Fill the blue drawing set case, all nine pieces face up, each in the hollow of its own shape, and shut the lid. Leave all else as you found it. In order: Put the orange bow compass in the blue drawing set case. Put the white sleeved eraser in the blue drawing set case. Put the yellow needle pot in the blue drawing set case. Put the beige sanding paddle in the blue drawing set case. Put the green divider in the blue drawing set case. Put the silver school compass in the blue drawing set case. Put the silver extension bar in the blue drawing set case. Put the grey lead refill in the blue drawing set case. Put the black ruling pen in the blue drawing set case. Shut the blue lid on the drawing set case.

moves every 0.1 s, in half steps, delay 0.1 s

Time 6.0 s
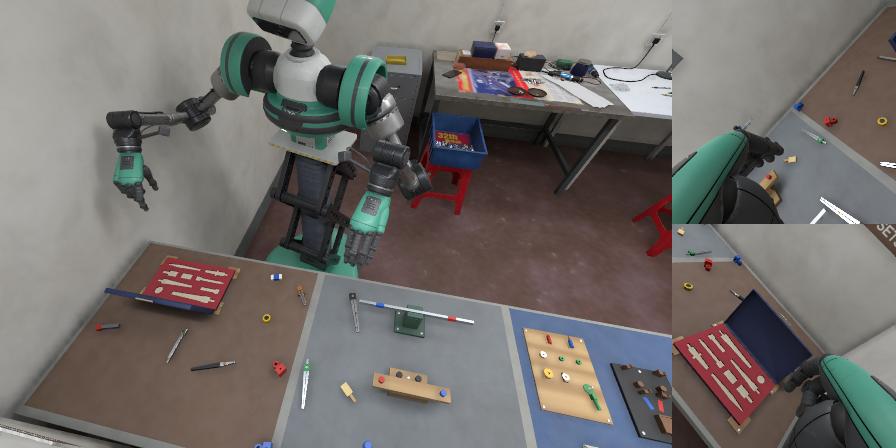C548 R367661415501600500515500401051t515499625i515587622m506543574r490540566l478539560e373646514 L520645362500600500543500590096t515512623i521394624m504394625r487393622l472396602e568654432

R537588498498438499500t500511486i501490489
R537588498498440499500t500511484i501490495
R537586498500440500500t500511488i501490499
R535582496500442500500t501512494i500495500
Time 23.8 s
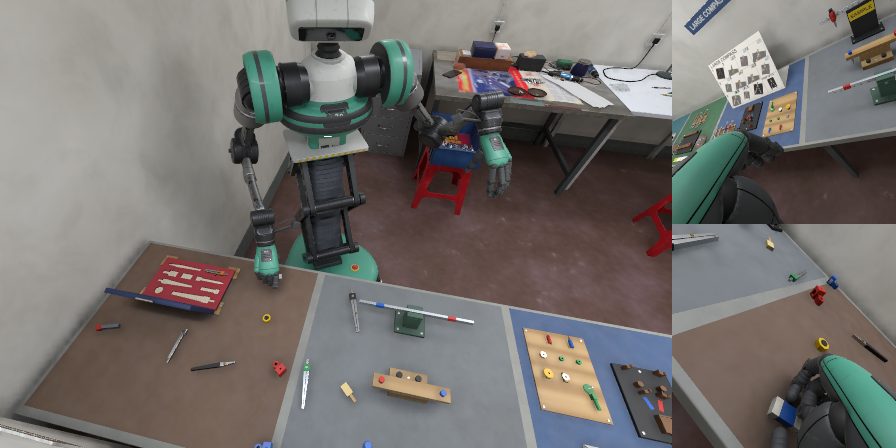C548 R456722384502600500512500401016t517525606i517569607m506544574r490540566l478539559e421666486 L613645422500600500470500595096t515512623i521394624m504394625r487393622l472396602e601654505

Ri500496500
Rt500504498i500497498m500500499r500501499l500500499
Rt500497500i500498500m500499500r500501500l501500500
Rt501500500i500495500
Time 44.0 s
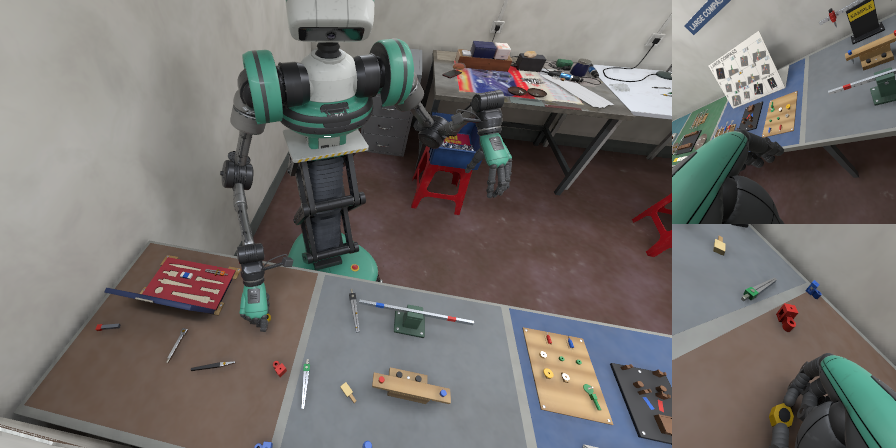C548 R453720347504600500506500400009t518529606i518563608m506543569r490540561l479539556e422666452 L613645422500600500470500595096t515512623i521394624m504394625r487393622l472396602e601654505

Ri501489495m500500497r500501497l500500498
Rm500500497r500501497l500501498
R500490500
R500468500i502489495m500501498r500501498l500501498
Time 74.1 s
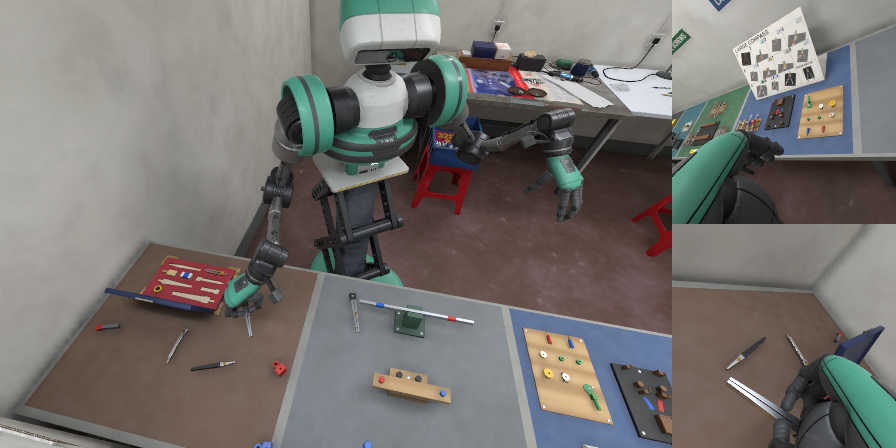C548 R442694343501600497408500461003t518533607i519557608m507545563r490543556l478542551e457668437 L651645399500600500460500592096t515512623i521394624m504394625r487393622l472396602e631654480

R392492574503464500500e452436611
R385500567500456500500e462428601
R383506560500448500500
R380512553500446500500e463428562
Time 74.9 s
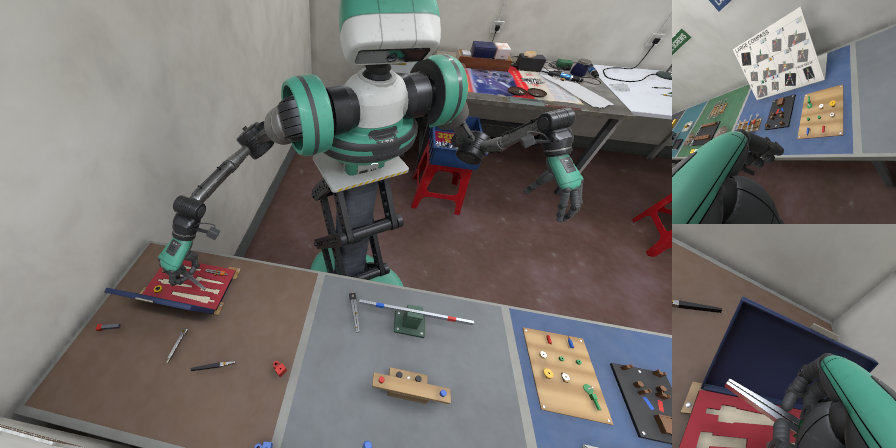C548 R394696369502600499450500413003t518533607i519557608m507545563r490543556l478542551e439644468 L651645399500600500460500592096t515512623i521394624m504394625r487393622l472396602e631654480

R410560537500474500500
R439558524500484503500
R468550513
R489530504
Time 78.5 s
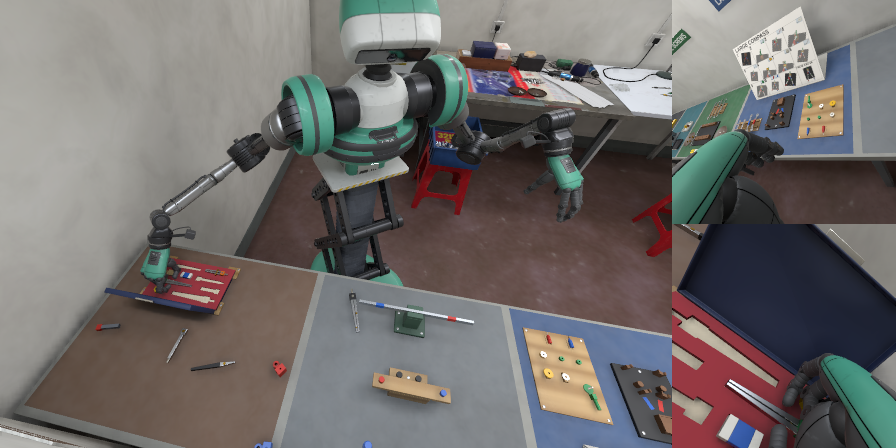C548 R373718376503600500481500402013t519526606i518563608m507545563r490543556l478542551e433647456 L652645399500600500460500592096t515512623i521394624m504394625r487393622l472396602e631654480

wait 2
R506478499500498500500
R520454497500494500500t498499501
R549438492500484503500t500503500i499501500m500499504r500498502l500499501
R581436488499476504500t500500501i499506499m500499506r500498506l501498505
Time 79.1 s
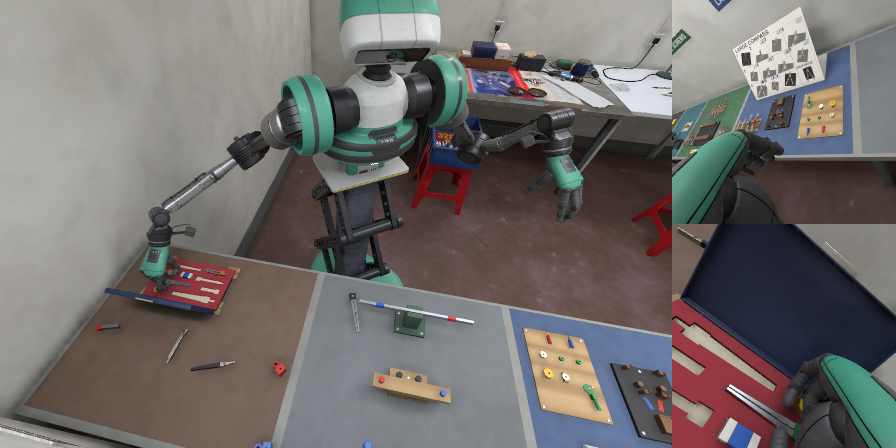C548 R375713376503600500482500402014t517525606i518563608m507545563r490543556l478542551e433646458 L651645398500600500460500592096t515512623i521394624m504394625r487393622l472396602e631654480

R607446487499466504500t500497500i499507499r500500505l500499504e534502541
R620462493501456506500m500500506r500500504l501498504e539510534
R626476495500448507500m500500505r500500502l501498503e530500533
R630488497498444506500m500499505r500500502l501499503
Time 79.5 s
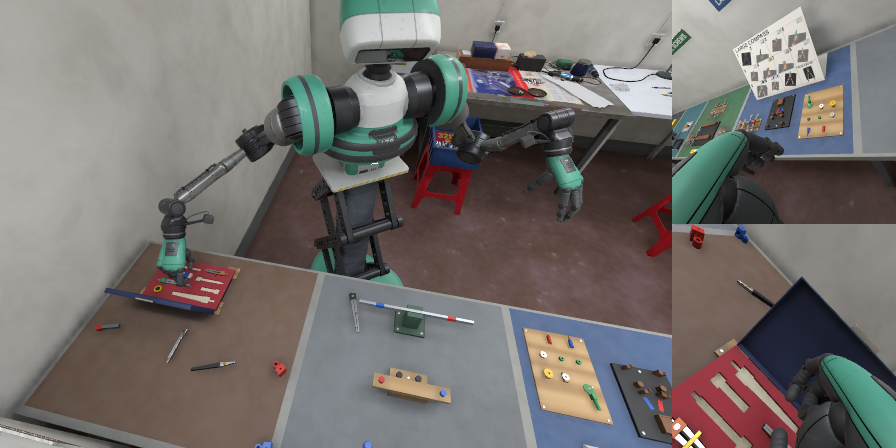C548 R396702374498600500506500400018t517524606i517569608m507544569r490541561l478540555e439645467 L652645399500600500460500592096t515512623i521394624m504394625r487393622l472396602e631654480

R630496500496442505500r500500502
R632500501496442505500r500500502l500500502
R632504501496440505500r500500502
R630506500496440505500r500500502l500500501
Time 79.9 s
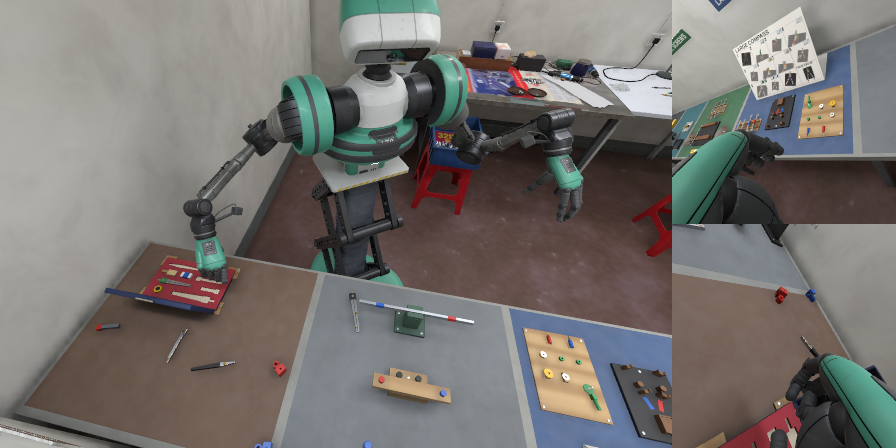C548 R423701374492600496546500411018t517523606i517570608m507543574r490541564l479539558e443643473 L651645399500600500460500592096t515512623i521394624m504394625r487393622l472396602e631654480

R630506497496442502500
R629504494497444500500r500499501
R629504491497446500500
R628502489496446502500
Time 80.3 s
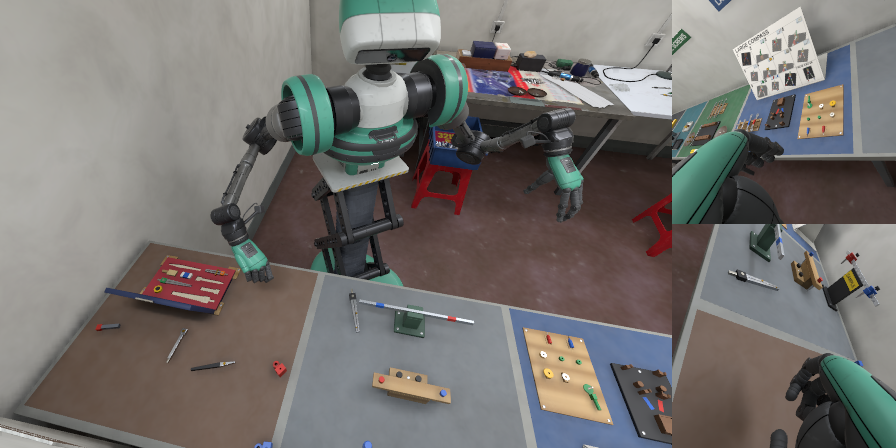C548 R451702374492599490579500438018t517523606i517570608m507543574r490541566l478539559e442642473 L651645399500600500460500592096t515512623i521394624m504394625r487393622l472396602e631654480

R630502487496450499500
R628502486496454499500
R629500484496456499500
R629500484494460501500
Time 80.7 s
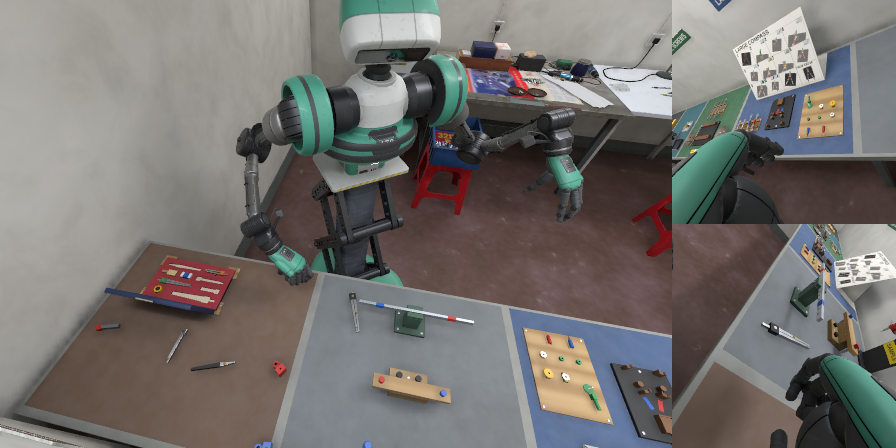C548 R478703371495599485596500471018t517523606i517570608m507543574r490540566l478539559e437646463 L651645399500600500460500592096t515512623i521394624m504394625r487393622l472396602e631654480

R626504485493464500500
R625512486491466498500
R614528488491470498500
R594542491492478497500
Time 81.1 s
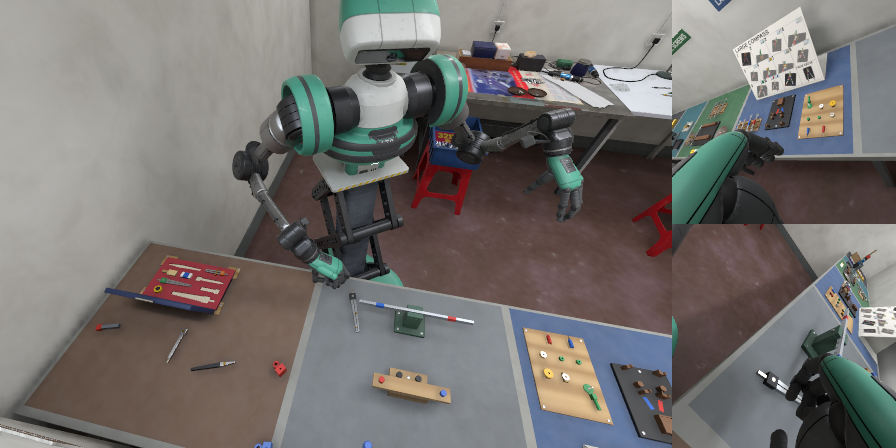C548 R505704368499598479600500498019t517523606i517570608m507543574r490540566l478539559e437655445 L651645399500600500460500592096t515512623i521394624m504394625r487393622l472396602e631654480

R560550493494486498500
R530548497
R510532500
hold
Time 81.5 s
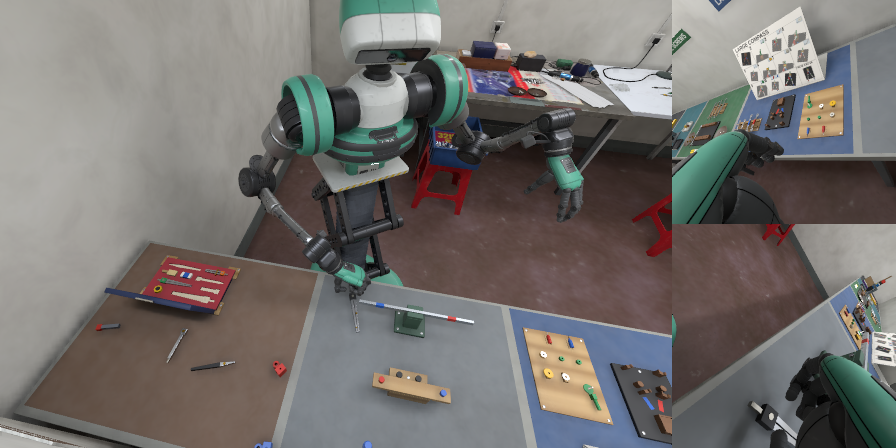C548 R519714367502597476600500510019t517523606i517570608m507543574r490540566l478539559e442661437 L652645398500600500460500592096t515512623i521394624m504394625r487393622l472396602e631654480

hold
hold
R502516494
R503530490
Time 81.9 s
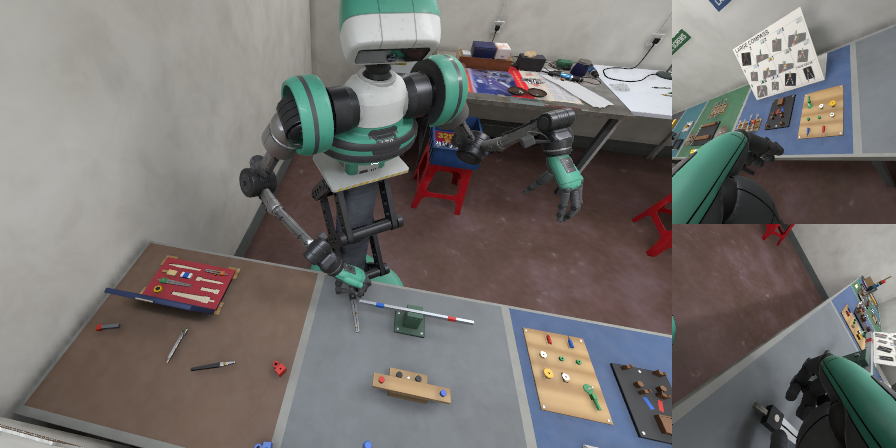C548 R519715367502597476600500509019t517523606i517570608m507543574r490540566l478539559e443661438 L651645399500600500460500592096t515512623i521394624m504394625r487393622l472396602e631654480

R502534491
R500530497
R500518500
hold
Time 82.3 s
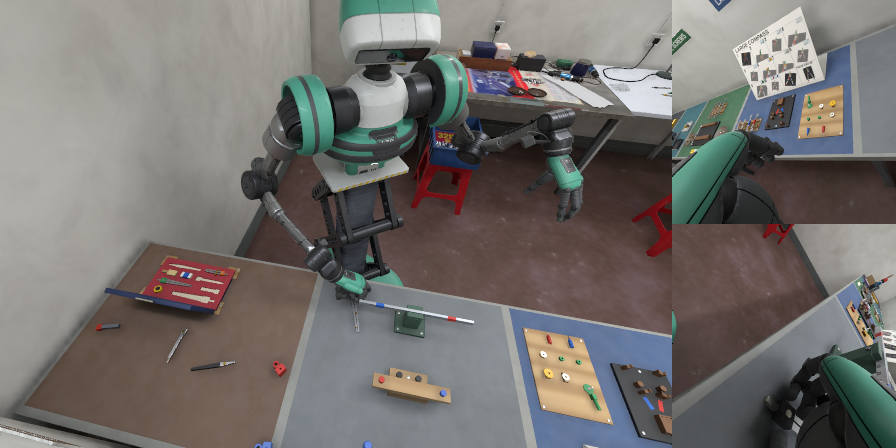C548 R520722365503597476600500509018t517523606i517570607m507543574r490540566l478539559e444662436 L651645398500600500460500592096t515512623i521394624m504394625r487393622l472396602e631654480

Ri499501501
hold
R499504502i499502502
R499498502
R499494502t501503501i500499502
R500494500t501508500i501493500
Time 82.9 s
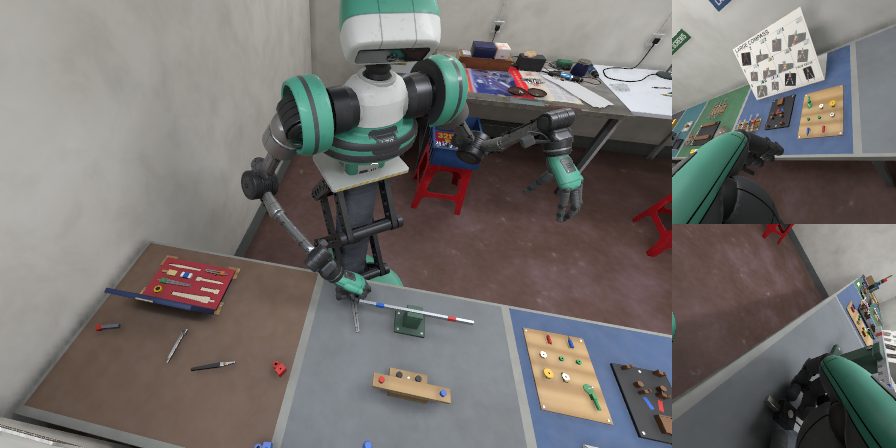C548 R520721365503597476600500509018t517523606i517570607m507543574r490540566l478539559e444662436 L651645399500600500460500592096t515512623i521394624m504394625r487393622l472396602e631654480

Ri501496499
Rt500503499i501496498m500500499r500500499l501500499
Rt499497500i500498500m500500501r500501500l501500500
Rt500502500i500496501
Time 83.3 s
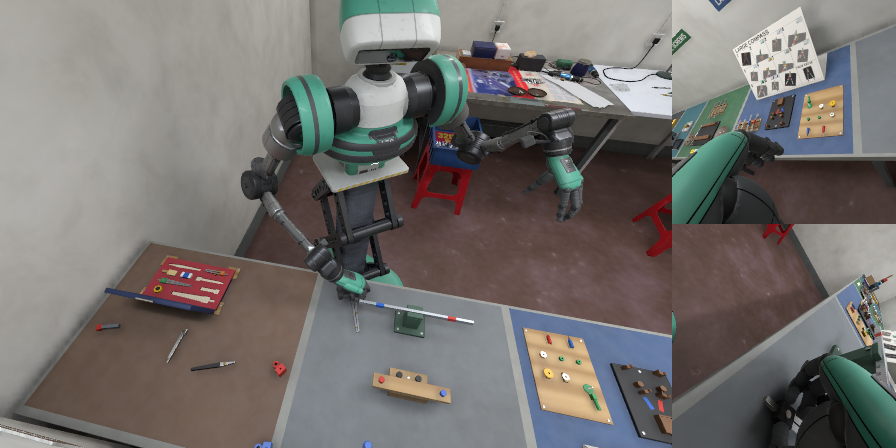C548 R520721365502597476600500509009t518530606i518565607m507543574r490540566l479539559e444662436 L651645399500600500460500592096t515512623i521394624m504394625r487393622l472396602e631654480

Rt500502500i500496501m500500501r500500501l500500501
Rt500503500i500496500
Rt500500499i500497498m500500499
Rt500504498i501494497m500500497r500500497l500501498
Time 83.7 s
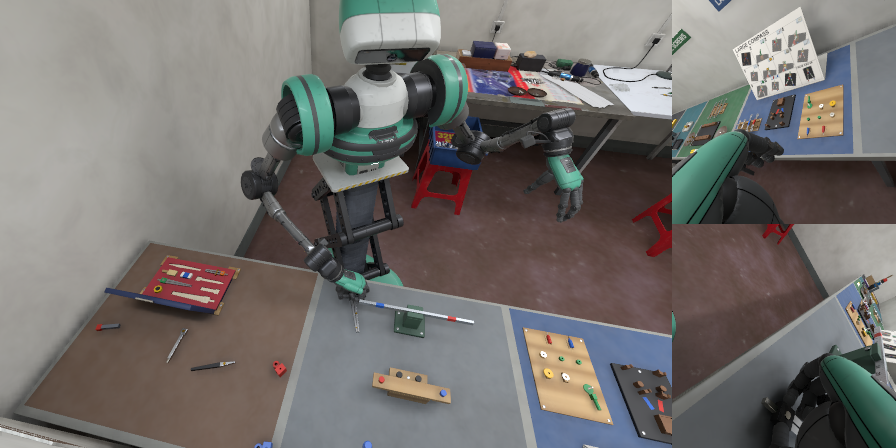C548 R520721365502597476600500509008t517530607i518563608m507543575r490540566l479539560e444662436 L651645399500600500460500592096t515512623i521394624m504394625r487393622l472396602e631654480

Rt501508496i502492495l501500497
Rm500500497r500500497l501500497
Rt501509496i502490495m500500497r500500497l501501497
Rm500500497r500500497l501500497
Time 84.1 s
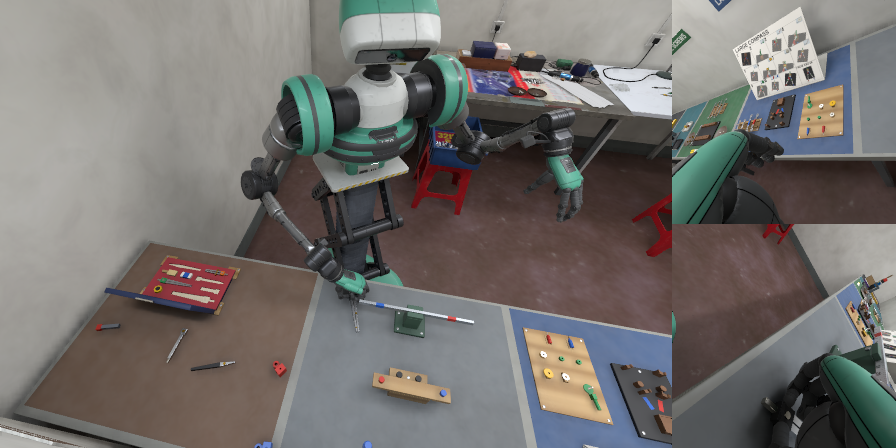C548 R520721365502597476600500509007t518530606i518562608m507543572r490540563l479539557e444662436 L651645399500600500460500592096t515512623i521394624m504394625r487393622l472396602e631654480

Rm500500497r500500497l500500498
Rm500500497r500500497l500500498
hold
R497500500m500500497r500501497l500501498
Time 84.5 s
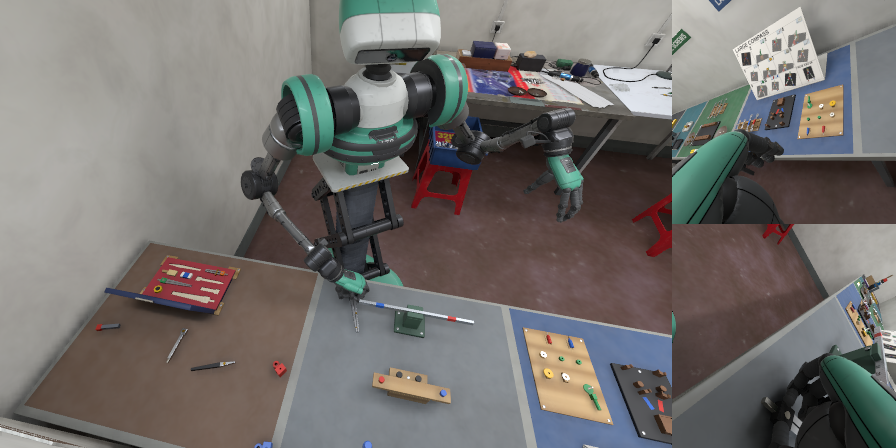C548 R520721365502597476600500509007t518530606i518562608m507543567r490540560l479540554e444662436 L651645399500600500460500592096t515512623i521394624m504394625r487393622l472396602e631654480

R485498504500508500500
R468498506500514500500e494490535
R458498509500518500500m500501498r500501499l500501499
R457498510500520500500
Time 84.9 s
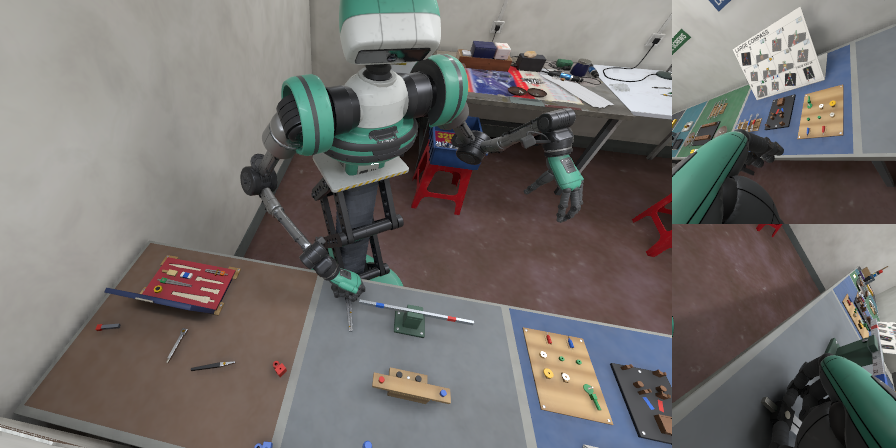C548 R515721366501597476600500503007t518531606i518562608m507543565r490541557l479540552e443661440 L651645398500600500460500592096t515512623i521394624m504394625r487393622l472396602e631654480

R458500509500518500500
R464502508500516500500m500501499r499501499l500501499
R478502506500510500500
R492500501
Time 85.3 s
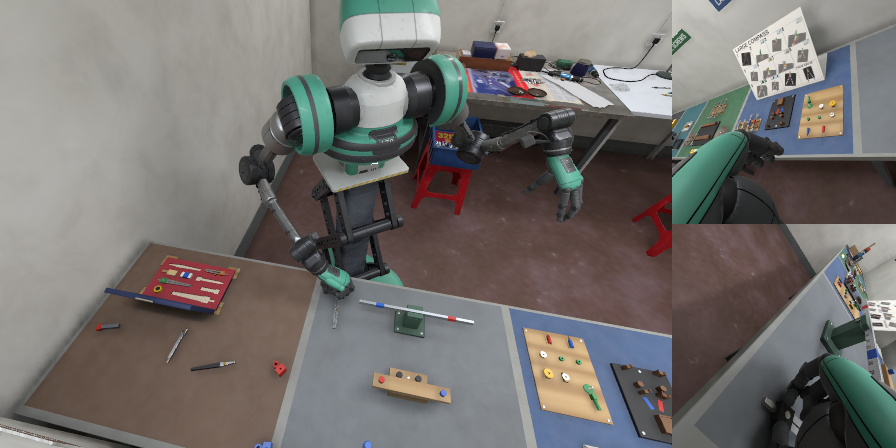C548 R507721368498597476599499490008t518531606i518562608m507545563r490542556l478542551e441657448 L651645399500600500460500592096t515512623i521394624m504394625r487393622l472396602e631654480

hold
hold
Rt500507497i501492496r500501500
Rt500502499i500497499r500501500
Rt500499500i500501500r500499500
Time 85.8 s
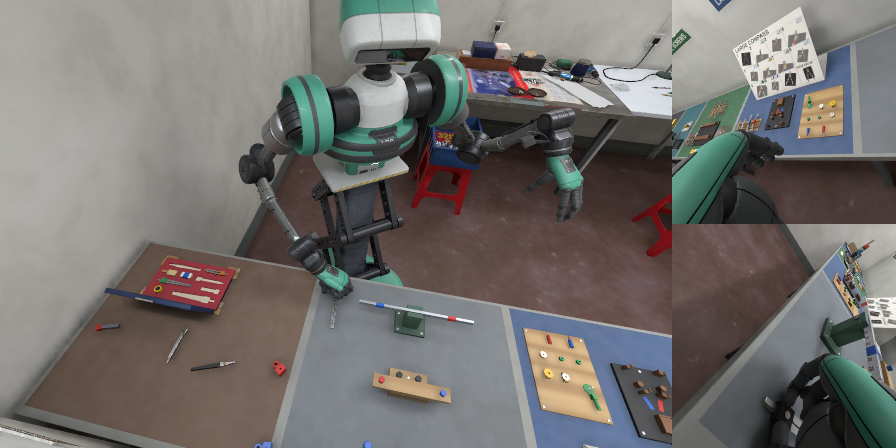C548 R507721368498597476599499489008t518531606i518562608m507545563r490543556l478542551e440657449 L651645399500600500460500592096t515512623i521394624m504394625r487393622l472396602e631654480

Rt500498500r500499500
Rt500497501i500502500
Rt500497501i500502500
Rt499496500i499505500m500499502r500500501l500499501
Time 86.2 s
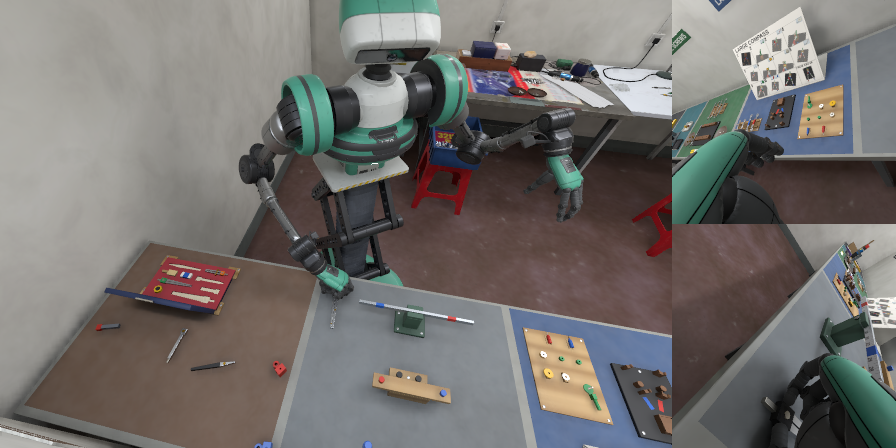C548 R507721368498597476599499490011t518528607i518564608m507545563r490542556l478542551e440657449 L651645399500600500460500592096t515512623i521394624m504394625r487393622l472396602e631654480

Rm500499506r500498503
Rt499499499m500498507r500499506l501498505
Rm500499507l501499503
Rm500500506r500500503l501499506
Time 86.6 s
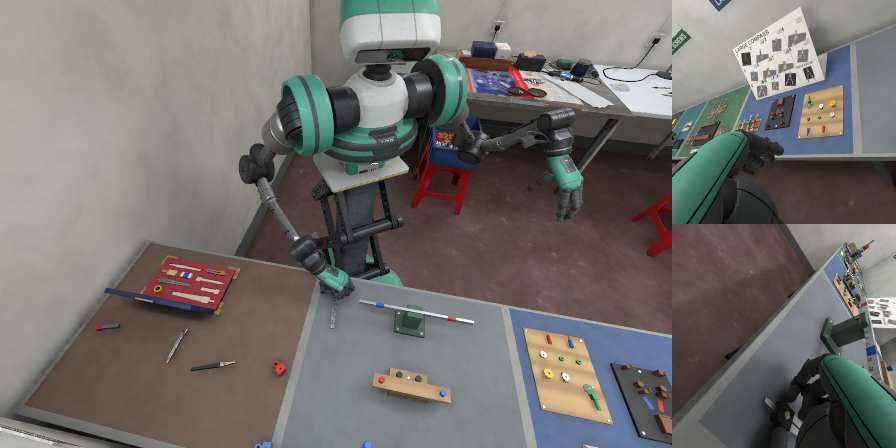C548 R507721368498597476599499490016t517525607i517569608m507543569r490540560l478540554e440657449 L651645399500600500460500592096t515512623i521394624m504394625r487393622l472396602e631654480

Rr500500502
Rr500500502l500499504
Rr500500502l500500502
Rr500500502l500500501
R500496500r500500502
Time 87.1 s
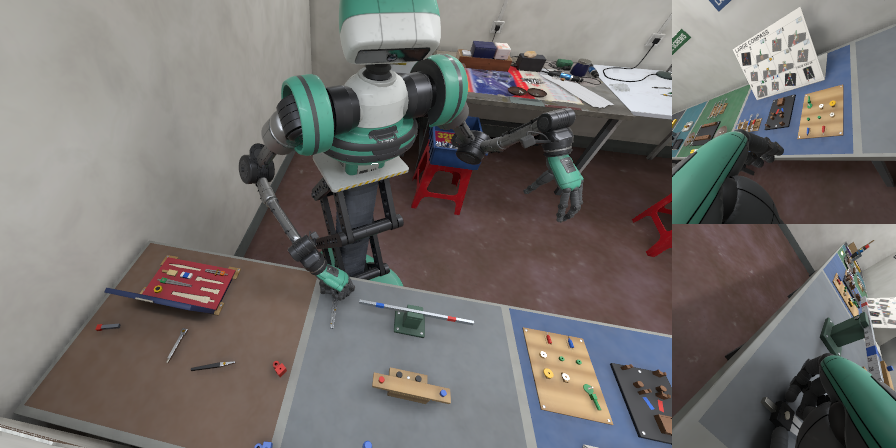C548 R507721368498597476599499490016t517525606i517569608m507544574r490540564l478539559e440657449 L651645399500600500460500592096t515512623i521394624m504394625r487393622l472396602e631654480

R499482494506500499500
R497468488511500498500
R492470477521500498500
R488480469530500497500
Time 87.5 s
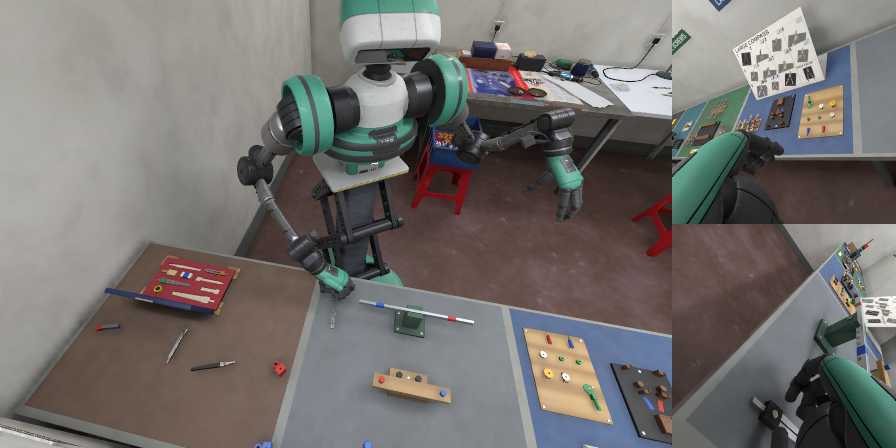C548 R506716366499598481599499490016t517525606i517569608m507544574r490540566l478539559e440657446 L651645399500600500460500592096t515512623i521394624m504394625r487393622l472396602e631654480

R490488467532500497500
R492494471528500496500
R495496484517500498500
R498498496
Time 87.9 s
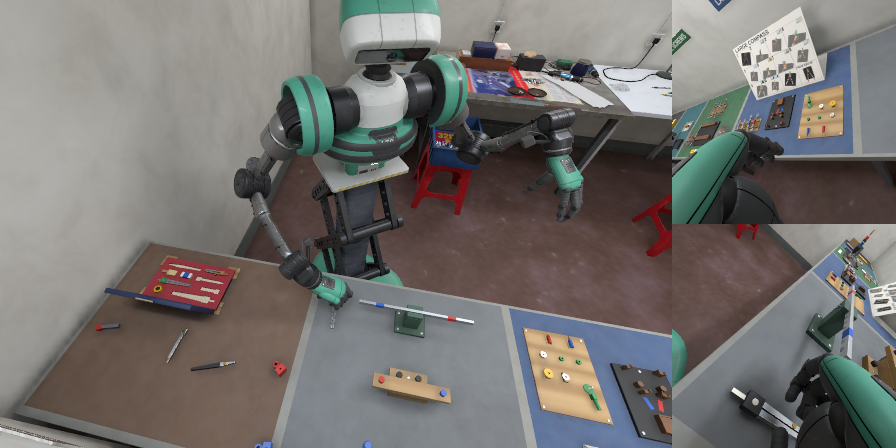C548 R504714361501600502599499489016t517525606i517569608m507544574r490540566l478539559e439660433 L651645398500600500460500592096t515512623i521394624m504394625r487393622l472396602e631654480

hold
hold
R504518491497502500500
R509534484e519514494
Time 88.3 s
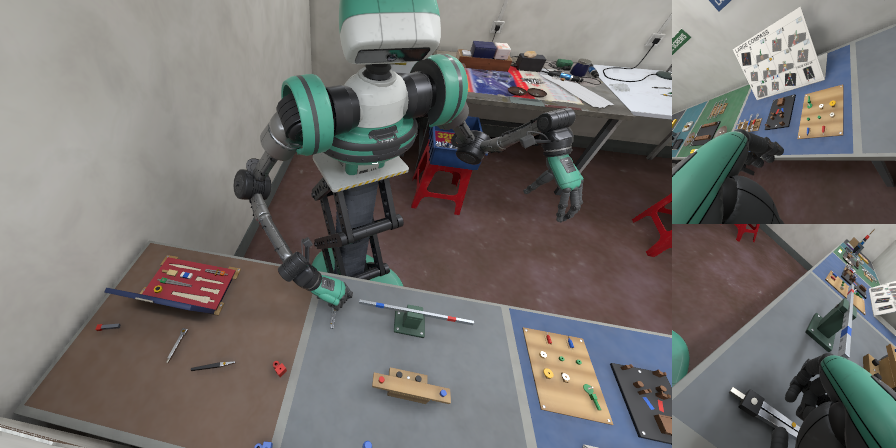C548 R504714361501600503599499489016t517525606i517569608m507544574r490540566l478539559e439660431 L651645399500600500460500592096t515512623i521394624m504394625r487393622l472396602e631654480

R507540488499502502500e521514496
R502536497
R499522502
hold
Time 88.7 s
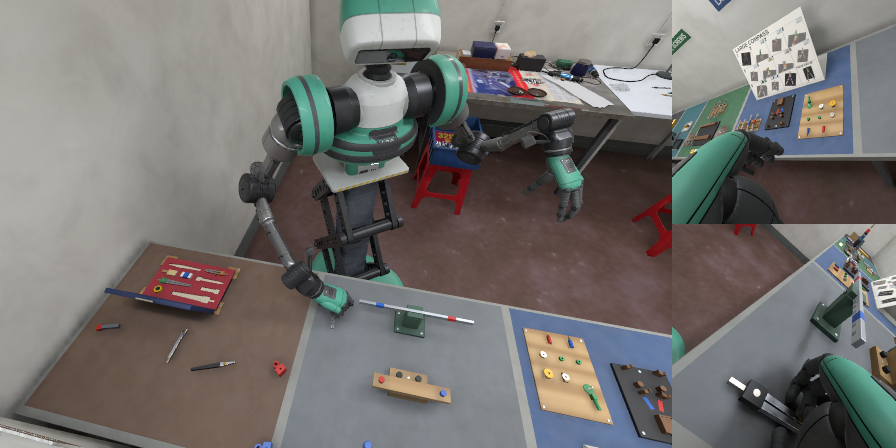C548 R506722358500600502599500488015t517525606i517568607m507544574r490540566l478539559e443662430 L652645398500600500460500592096t515512623i521394624m504394625r487393622l472396602e631654480

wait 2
R499500502
R499494502t501502501i500498501
R499494502t501505500i501495500
Ri501495500
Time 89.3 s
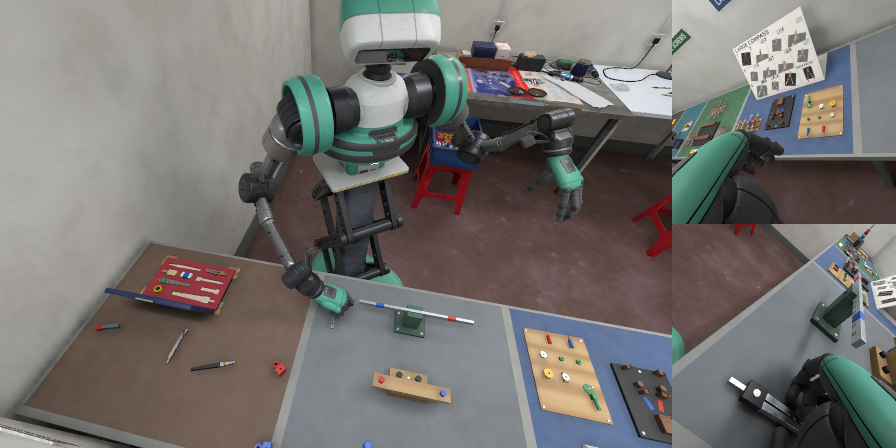C548 R506721359500600502599500488015t517526606i517568608m507544574r490540566l478539559e443662430 L651645398500600500460500592096t515512623i521394624m504394625r487393622l472396602e631654480

Ri500495500
Ri500495500
Rt500501500i501495500
Rt500502500i501495500
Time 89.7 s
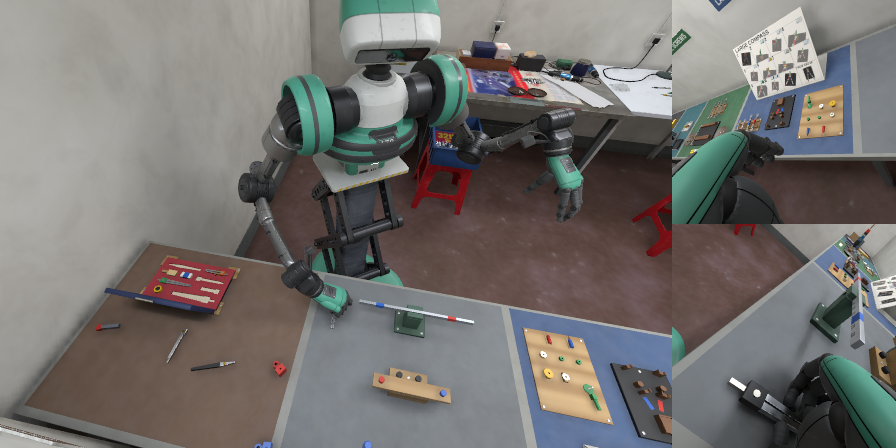C548 R505721359500600502599500488007t518531606i518562608m507544574r490540566l478539559e443662430 L651645399500600500460500592096t515512623i521394624m504394625r487393622l472396602e631654480

Rt500503500
Rt500501499i500498499
Rt500504498i500496497m500500498r500500498l501500499
Rt501507496i501492495m500500497r500500497l501500497
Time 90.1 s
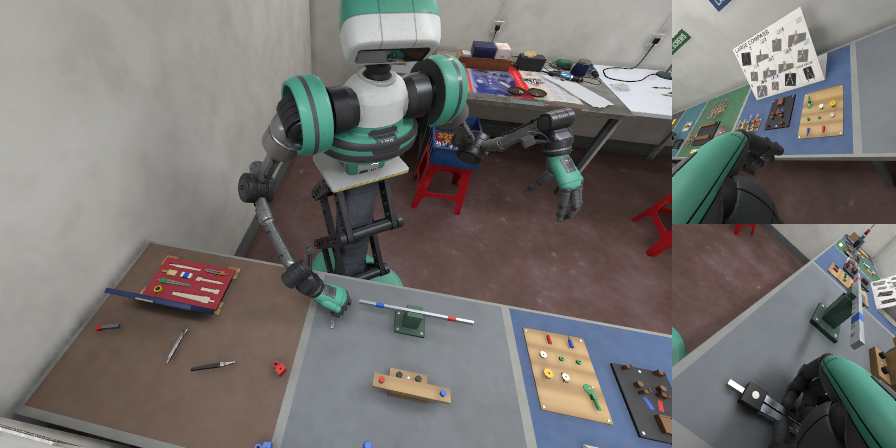C548 R505721359500600502599500488004t518532607i518559609m507544574r490540566l478539559e443662430 L651645399500600500460500592096t515512623i521394624m504394625r487393622l472396602e631654480

Rt501508496i502492495m500500497
Rt501509496i502490495m500500497r500500497
Rm500500497r500500497l501500498
Rm500500497l501501498
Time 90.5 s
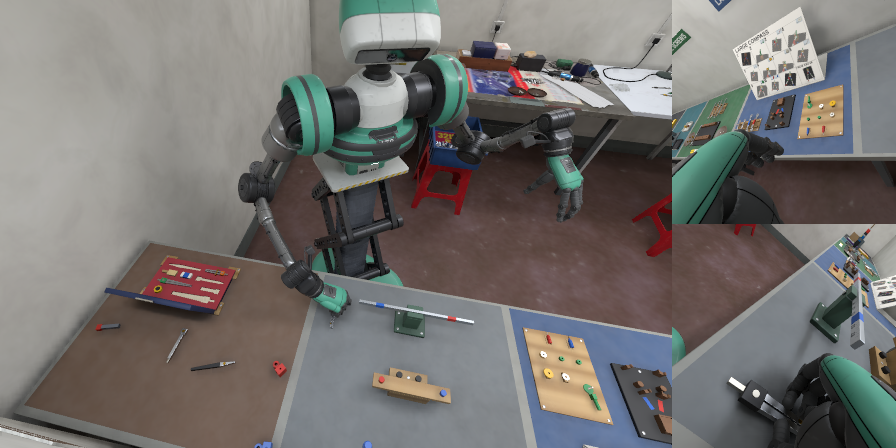C548 R505721359500600502599500488003t518533606i519559608m507544570r490540563l479539557e443662430 L651645399500600500460500592096t515512623i521394624m504394625r487393622l472396602e631654480

Rm500500497r500500497l500500498
Rm500500497l500500498
R499496502m500500497r500501497l500500498
R490476503500504500500
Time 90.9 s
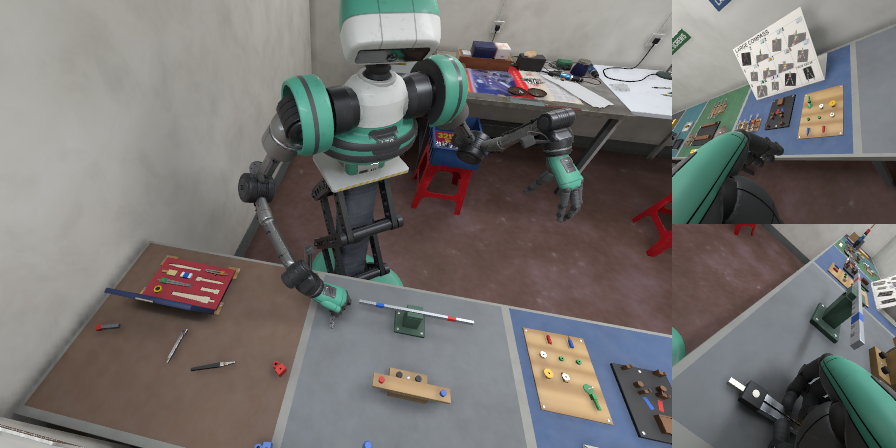C548 R505721359500600502599500488003t518533606i518559608m507544566r490540559l479540554e443662430 L651645399500600500460500592096t515512623i521394624m504394625r487393622l472396602e631654480

R476454505500510500500m500501498r500501498l500501498
R448436509500522497500
R418430513500534497500e472470571
R394440515500542497500m500501499r500501499l500501499e483466590
